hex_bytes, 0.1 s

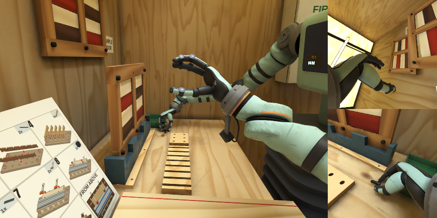R 4 341 961, 0 84 -55, -100 0 -1, 6, tips 13 26 104, 13 52 106, 5 36 62. L 27 38 447, -99 -12 4, -11 70 -70, 60, tips 13 -3 105, 18 -75 106, 3 -75 106. Base. Camera 353, 0 24 97, 100 1 0

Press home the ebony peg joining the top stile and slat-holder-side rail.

800800800800800800FE67FF80F80180080080080080080080080080080080080041B800800800800800800800800800800800800
